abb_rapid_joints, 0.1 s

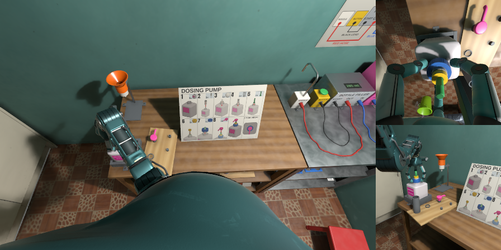R joints -46 25 83 13 -71 161, 417 376 159, 0 0 -100, -43 -90 0, 54, tips 0 -34 152, 31 18 153, -31 18 153. Torso joints 757. Base. Head 8 58. Camera 98 10 878, 52 7 -85, 14 -99 0
MoveAbsJ [-45.6,25.5,83.3,12.6,-70.7,161.2], vmax, fine, tool0;
g_MoveTo 54.3;
Set_thumb [0.0,-34.5,152.4];
Set_index [31.4,18.1,152.7];
Set_middle [-30.8,17.8,152.6];
Set_torso [757.3];
Set_base [0.0,0.0,0.0];
Set_head [8.1,58.1];

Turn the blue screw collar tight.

MoveAbsJ [-45.6,25.5,83.2,12.6,-70.7,161.3], vmax, fine, tool0;
g_MoveTo 56.9;
Set_thumb [0.0,-35.6,152.3];
Set_index [31.7,18.7,152.7];
Set_middle [-32.1,18.8,152.6];
